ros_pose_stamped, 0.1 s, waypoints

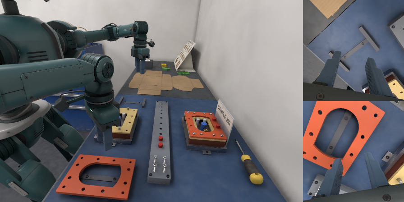R 374 -205 900, 0 0 -100, -68 73 0, 37. L 407 284 976, 0 0 -100, 60 -80 0, 42. Base. Camera 519 -551 1202, -5 90 -43, 100 7 4
right_pose: {position: {x: 0.3736, y: -0.2045, z: 0.9000}, orientation: {x: 0.365, y: -0.931, z: -0.001, w: 0.002}}
right_gripper: {position: 0.0373}
left_pose: {position: {x: 0.4070, y: 0.2842, z: 0.9764}, orientation: {x: -0.949, y: -0.315, z: 0.001, w: 0.001}}
left_gripper: {position: 0.0417}
base: {forward: 0.0000, left: 0.0000, turn_left: 0.000}

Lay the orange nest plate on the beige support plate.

right_pose: {position: {x: 0.3740, y: -0.2013, z: 0.8946}, orientation: {x: 0.324, y: -0.946, z: 0.000, w: 0.001}}
right_gripper: {position: 0.0382}
left_pose: {position: {x: 0.4079, y: 0.2836, z: 0.9770}, orientation: {x: -0.948, y: -0.318, z: 0.000, w: 0.001}}
base: {forward: 0.0005, left: -0.0002, turn_left: 0.000}
